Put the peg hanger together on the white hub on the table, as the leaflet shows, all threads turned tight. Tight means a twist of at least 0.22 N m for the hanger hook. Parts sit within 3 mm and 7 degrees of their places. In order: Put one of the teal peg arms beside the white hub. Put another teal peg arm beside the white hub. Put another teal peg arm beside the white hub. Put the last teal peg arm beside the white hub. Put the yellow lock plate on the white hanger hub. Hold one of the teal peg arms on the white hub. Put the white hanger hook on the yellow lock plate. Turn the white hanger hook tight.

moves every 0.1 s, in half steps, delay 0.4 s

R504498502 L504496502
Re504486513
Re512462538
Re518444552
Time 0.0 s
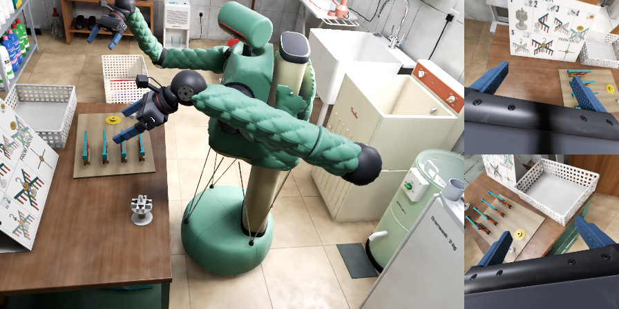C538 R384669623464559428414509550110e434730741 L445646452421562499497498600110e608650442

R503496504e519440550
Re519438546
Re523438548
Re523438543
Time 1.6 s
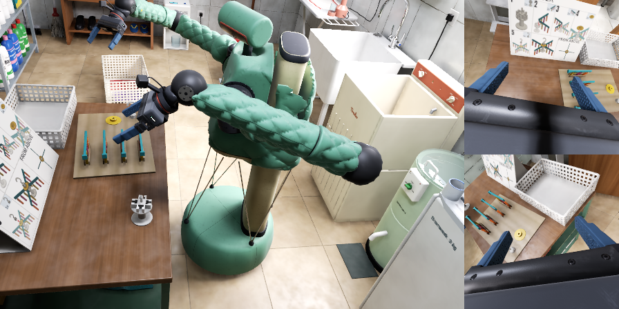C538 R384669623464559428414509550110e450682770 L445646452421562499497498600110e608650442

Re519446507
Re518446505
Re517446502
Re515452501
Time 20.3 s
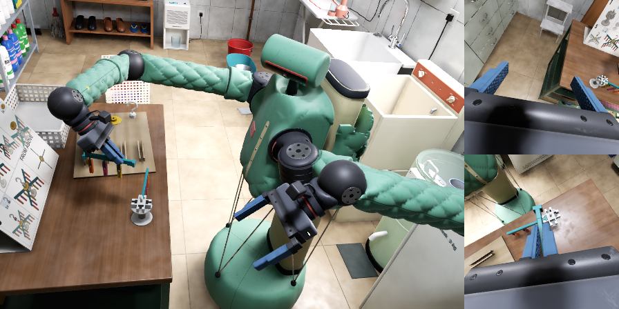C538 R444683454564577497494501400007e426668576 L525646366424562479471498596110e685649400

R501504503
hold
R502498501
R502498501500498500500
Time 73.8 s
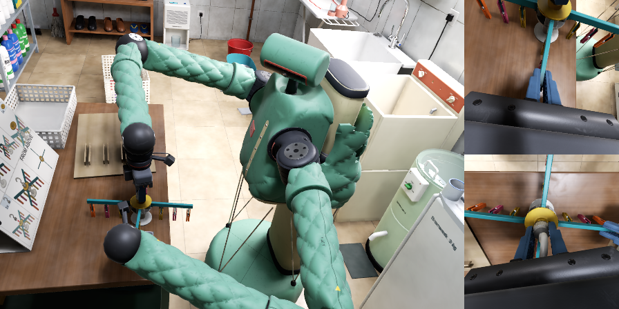C538 R458708449500600500530500405025e431645573 L460716417496575566600500506007e581689343

R503498504500604500500
R503498504500606500500
R501498503500606500500e517464484
R501498503500606500500
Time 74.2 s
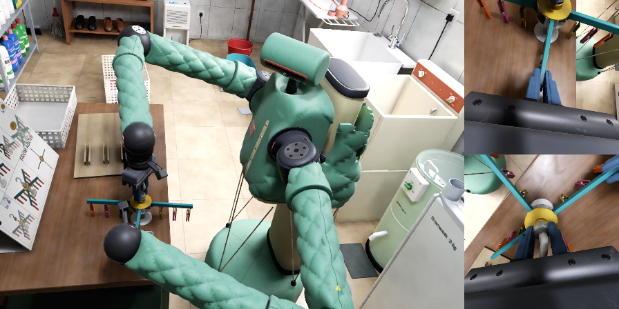C538 R458708449500600499454500411025e433638573 L460716417496575566600500506007e581688343

R501498503500608500500
R501498503500604500500e525462481
R501498503500604500500
R501498503500606500500
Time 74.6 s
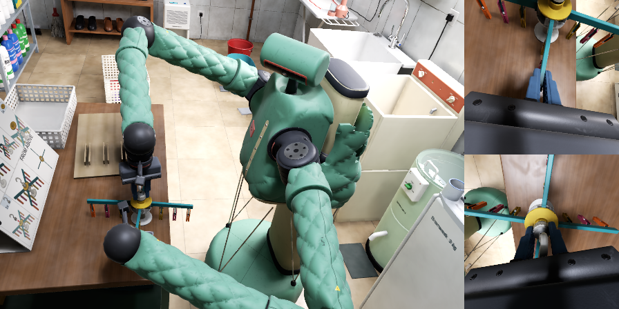C538 R458708449500600500405500470025e437629573 L460716417496575566600500505007e581689343

R501498503500606500500e531456475
R503498504500604500500
R504498502500606500500
R501498503500606500500e540456471
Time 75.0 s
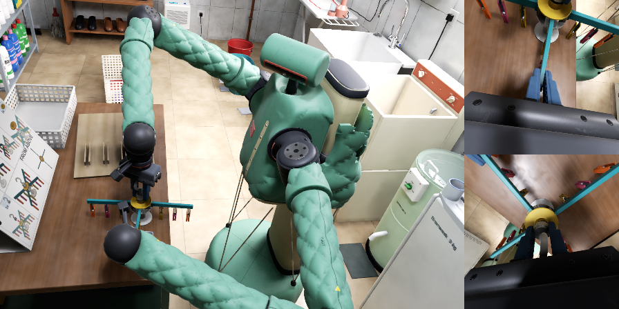C538 R458708450500600500416500554025e444616570 L460716417496575566600500506007e581689343

R501498503500606500500
R501498503500606500500
R502498501500604500500
R501498503500606500500
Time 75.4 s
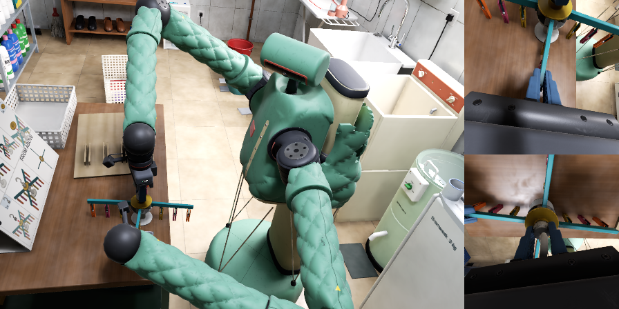C538 R458708450500600500469500595025e451607568 L460716417496575566600500505007e581689343

R501498503499606502500e561456455
R501498503499598502500
R501498503500564500500
hold
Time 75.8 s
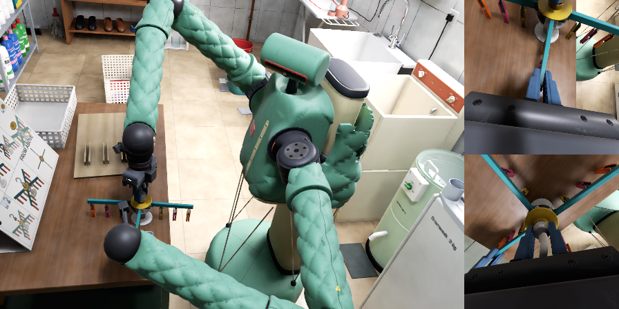C538 R458708450500600500553500585025e464593562 L460716417496575566600500506007e581689343

hold
hold
hold
R502498501499500502531
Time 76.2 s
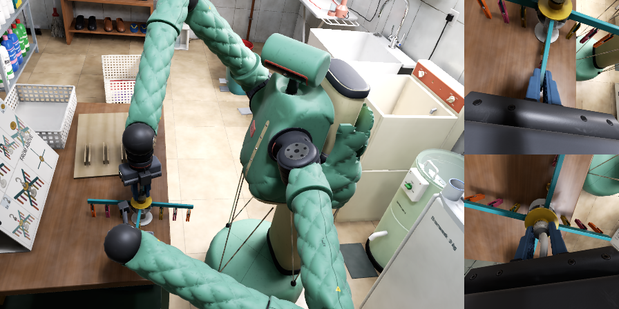C538 R458708450500600500586500551025e473586557 L460716417496575566600500506007e581689343

hold
hold
hold
hold
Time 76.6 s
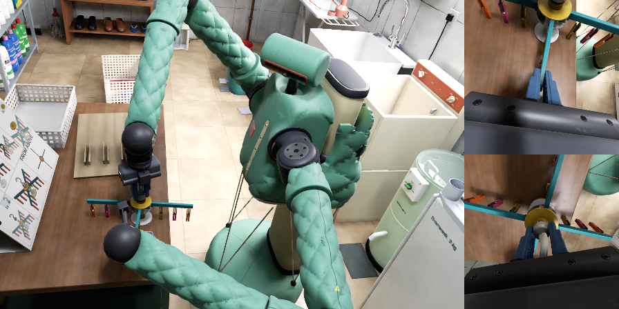C538 R458708450500600500586500551025e473586557 L460716417496576565600500506007e581689343

hold
R504496502500494500500
R504496502500456500500
R501498503500418500500
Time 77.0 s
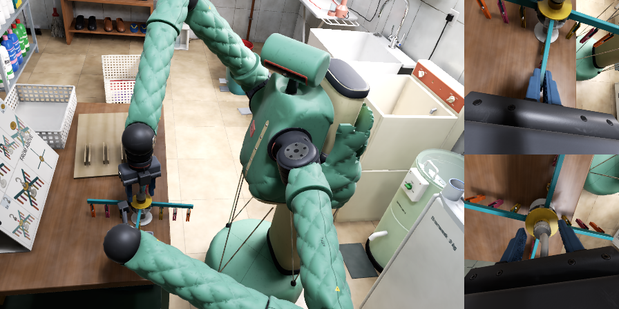C538 R457708450500600500586500551056e474586557 L460716417497575566600500505007e581689343

R498498504500400500500
R501498503500394500500
R503496504500394500500
R504498502500396500500
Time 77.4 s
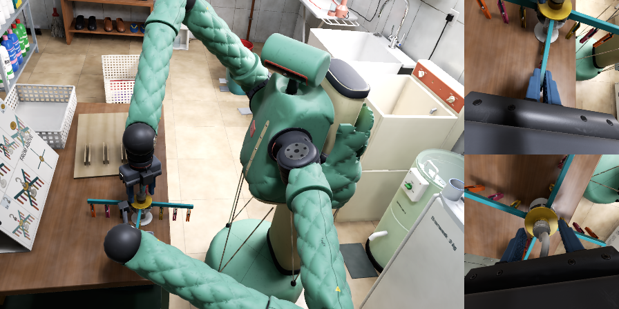C538 R458708449500600500573500568056e471588558 L460716417496575565600500505007e581689343

R502498501499394502500e445566510
R501498503499396502500
R501496503500396500500e456562507
R503498504500394500500
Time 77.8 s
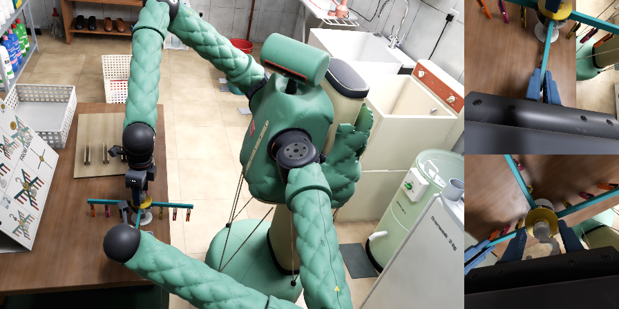C538 R458708450500600500504500600056e458599565 L460716417497575565600500505007e581689343

R504498502500394500500
R501498503500396500500e464562500
R501498503500394500500
R504498502500396500500
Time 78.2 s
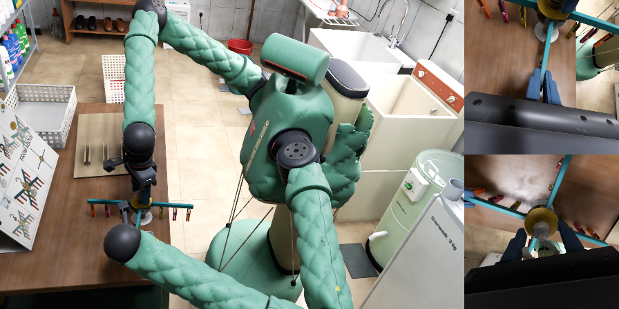C538 R458708449500600500432500574056e448611569 L460716417497576565600500505007e581689343

R504498502500394500500e473558495
R501496503500394500500
R501496503500394500500
R501498503500396500500e481550493
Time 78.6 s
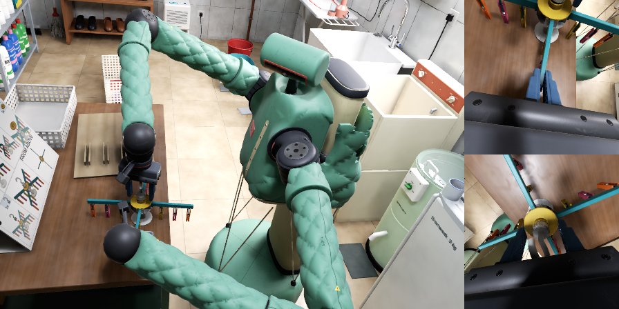C538 R458708450500600500400500495056e439625572 L460716417497576565600500505007e581689343

R502498501500396500500
R504498502500394500500
R501498503500396500500e486544493
R501498503500396500500
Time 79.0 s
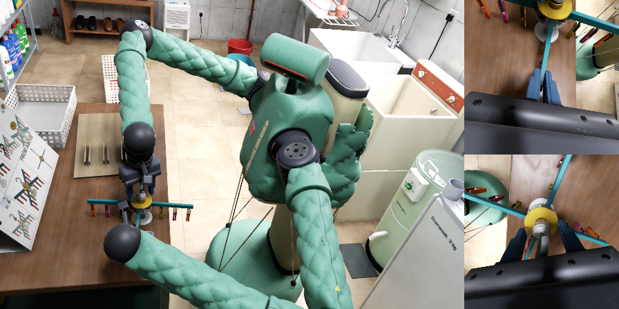C538 R458708450500600500426500433056e435632573 L460716417497576565600500505007e581689343

R502496501500394500500
R504498502500394500500
R504498502500396500500e492536489
R501498503500396500500
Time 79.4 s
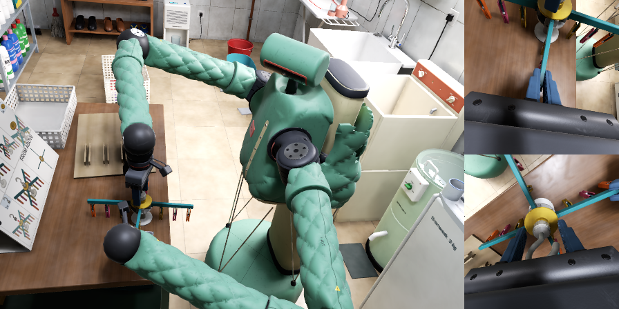C538 R457708450500600500494500400056e432641573 L460716417497575565600500505007e581689343

R501496503500396500500
R503498504499404502500
R504496502499436502500
hold
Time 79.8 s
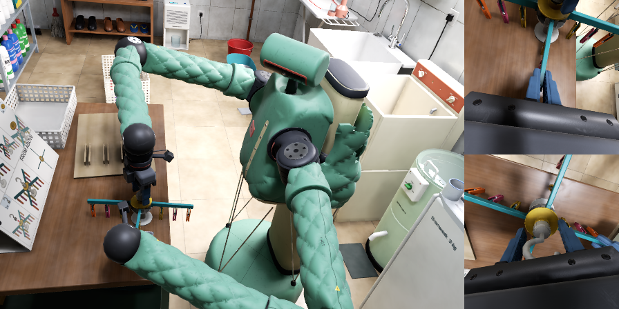C538 R458708449500600500574500433056e430650573 L460716417497575566600500505007e581689343

hold
R501498503500500500500
hold
hold
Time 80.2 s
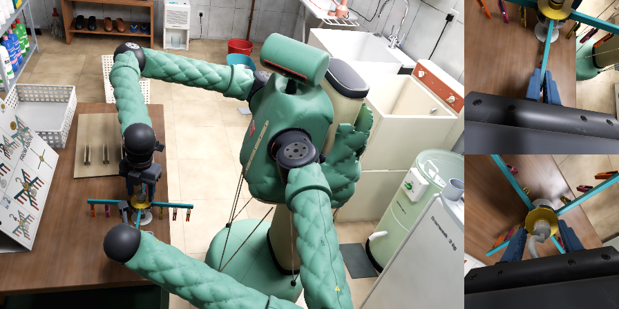C538 R458708450500600500596500473056e429654573 L460716417497576565600500505007e581689343

R502496501500500500460
R502496501500500500460
R501496503500500500460
R503496504500500500460
R501498503500502500474
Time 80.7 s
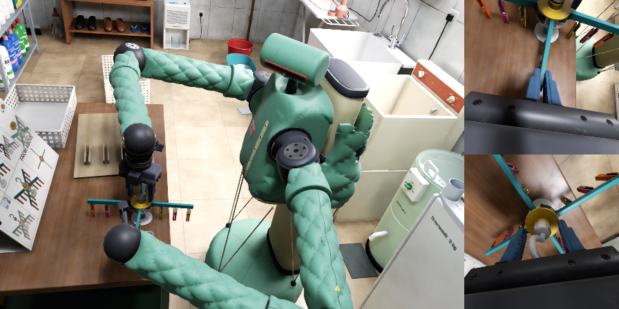C538 R458708450500600500596500473056e429654573 L460716417497575565600500505007e581689343

hold
R501496503500506500500
R503498504500542500500e504490493
R503498504500582500500
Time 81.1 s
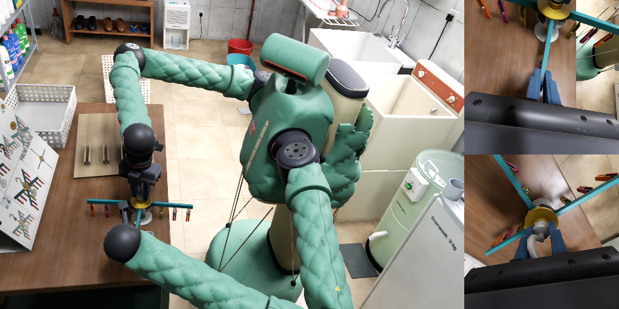C538 R458708450500600500596500473025e429654573 L460716417497575566600500505007e581689343

R502498501500602500500
R502498501500606500500
R501498503500606500500e508474493
R501496503500606500500
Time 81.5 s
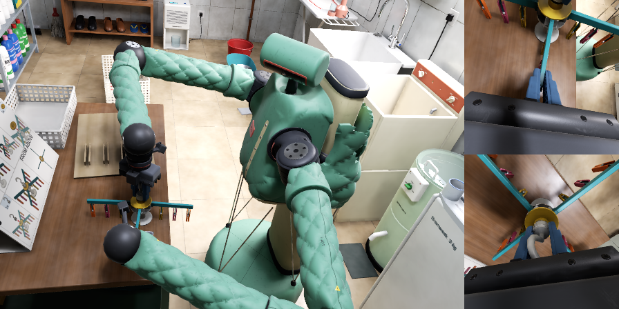C538 R458708450500600500583500445025e429651573 L460716417496575566600500505007e581689343

R501496503500604500500
R501498503499606502500e511472492
R501498503499604502500
R501498503500606500500e514466489
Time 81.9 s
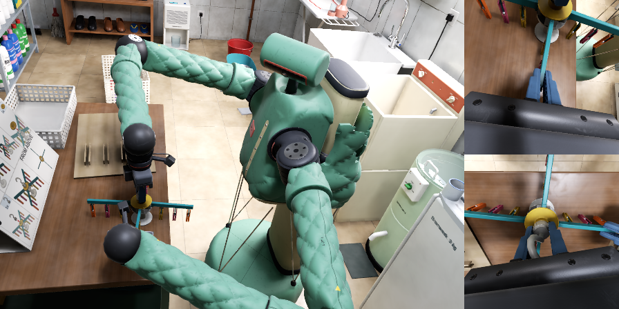C538 R458708450500600500521500402025e431644573 L460716417496575566600500506007e581688343

R501496503500606500500
R502498501499606502500
R502498501499606502500
R501496503499606502500e518464487
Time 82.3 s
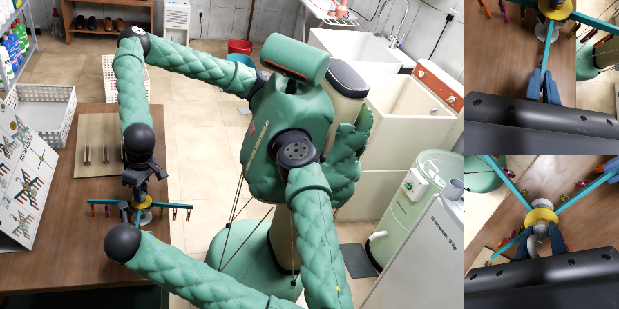C538 R458708450500600500454500411025e433639573 L460716417496575565600500506007e581689343

R501496503500604500500
R501496503500608500500e524458483
R501498503499606502500
R502498501499604502500
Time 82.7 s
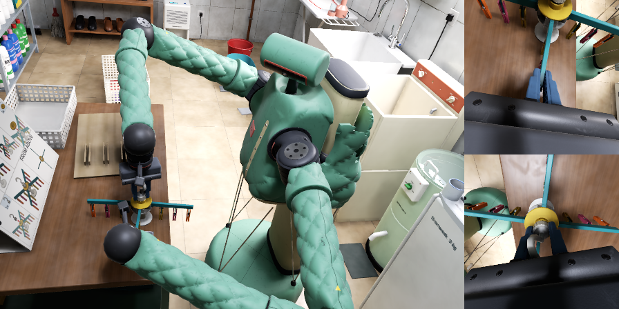C538 R458708450500600500402500478025e438628572 L460716417496576565600500506007e581689343

R502498501500606500500e530458477
R501496503500606500500
R501498503500606500500
R501498503500606500500
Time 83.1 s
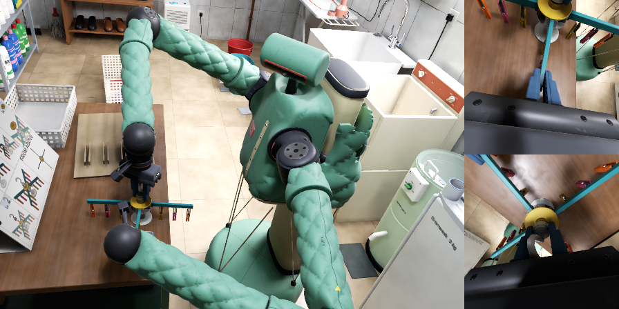C538 R458708450500600500416500554025e443617571 L460716417496576565600500506007e581689343

R501498503500604500500e544454466
R501498503500606500500
R501498503502608501500
R501498503502604501500
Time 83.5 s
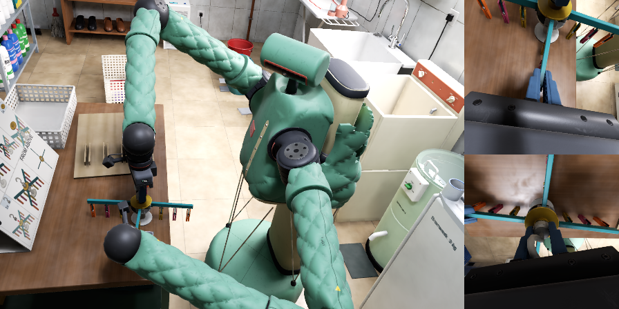C538 R458708450501600500469500595025e449609569 L460716417496575566600500506007e581689343

R501498503500606500500
R501498503500598500500
R501498503502562501500
hold
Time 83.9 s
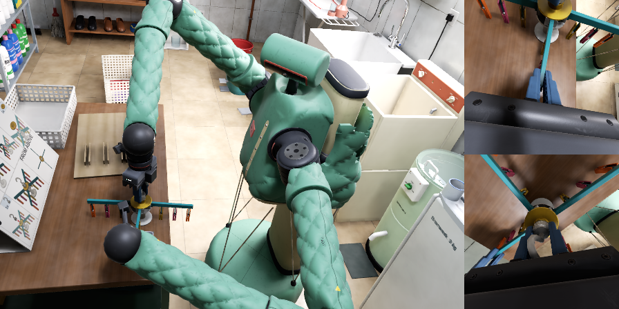C538 R458709449500600500554500584025e464594562 L460716417496575566600500506007e581689343

hold
hold
R501498503500500500531
hold
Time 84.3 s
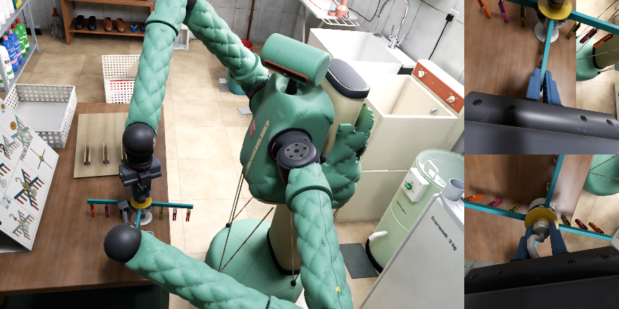C538 R458709449500600500586500551025e472587558 L460716417496575566600500506007e581689343

hold
hold
R501496503499476502500
R503496504499432502500
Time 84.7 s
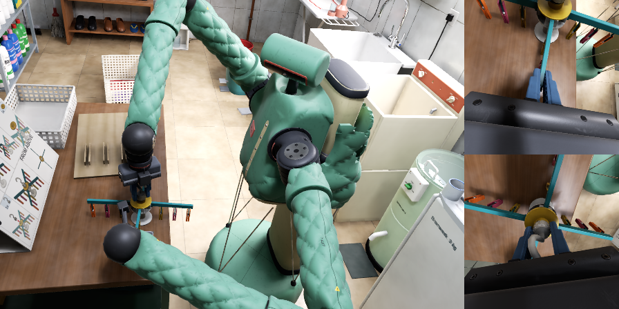C538 R458709449500600500586500551051e472587558 L460716417497575565600500505007e581689343

R503496504500402500500
R501498503500390500500
R499498502500390500500
R502498501500392500500
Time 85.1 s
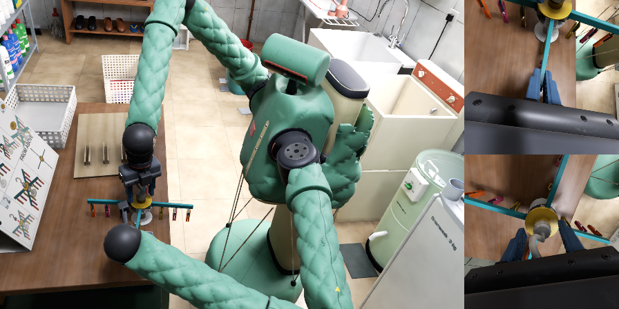C538 R458709449500600500579500562056e471588558 L460716417496575565600500505007e581689343

R504498502500394500500
R504498502500390500500e449566508
R501496503500392500500
R501498503500392500500
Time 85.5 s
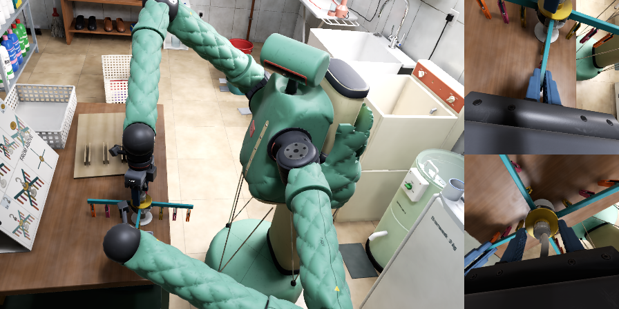C538 R457709450500600500510500599056e457599565 L460716417497575565600500505007e581689343

R501498503500390500500
R501498503498392499500e466562501
R504498502498390499500
R504498502499392502500
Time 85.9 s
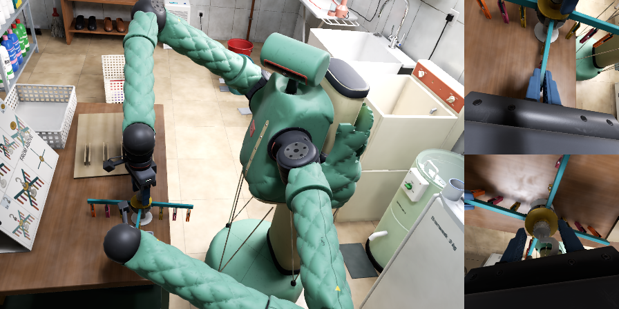C538 R458708450500600500434500576056e447612569 L460716417497576565600500505007e581688343

R503498504499390502500
R501496503500390500500e478554495
R501496503500392500500
R502498501500392500500
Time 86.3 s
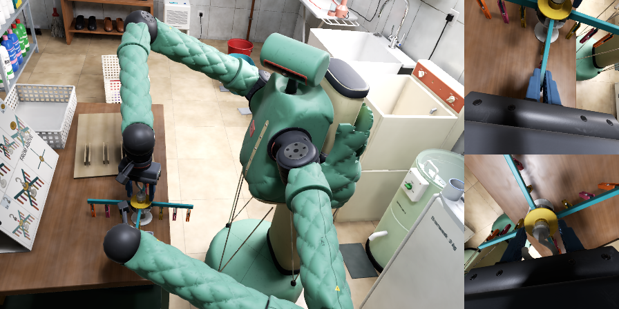C538 R458709449500600500400500504056e440623572 L460716417497575565600500505007e581689343

R502498501500392500500e483550489
R501498503500392500500
R503498504500412500500
R503498504500456500500
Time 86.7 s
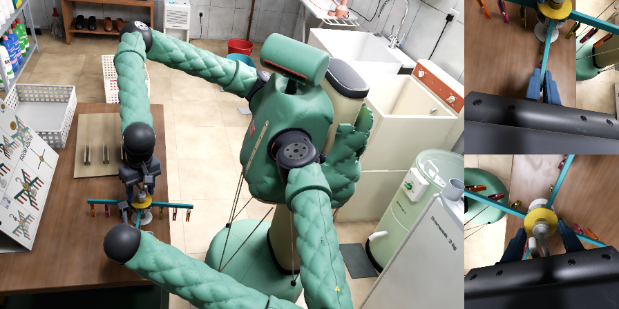C538 R458708450500600500429500430056e435634573 L460716417497575565600500505007e581689343

hold
hold
hold
R502496501
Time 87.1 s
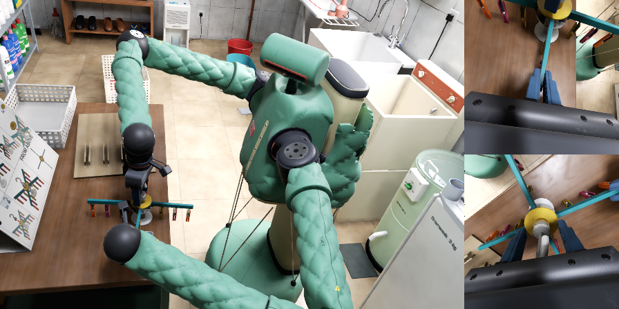C538 R458709450500600500489500401056e432642573 L460716417497576565600500505007e581689343

hold
R504496502
R504496502
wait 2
R501496503500500500460
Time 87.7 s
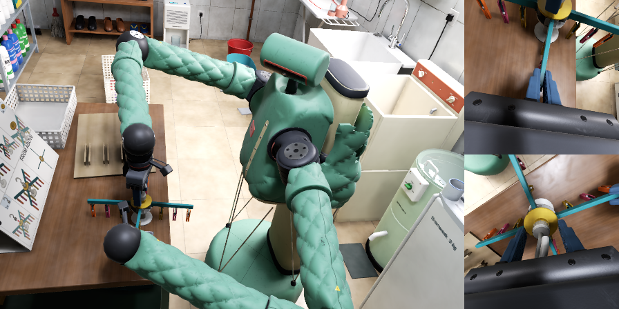C538 R458709449500600500490500401056e432643573 L460716417497575565600500505007e581689343

R501496503500500500460
R501496503499500502460
R502498501499500502460
R504498502500500500472
hold
R501498503500508500500
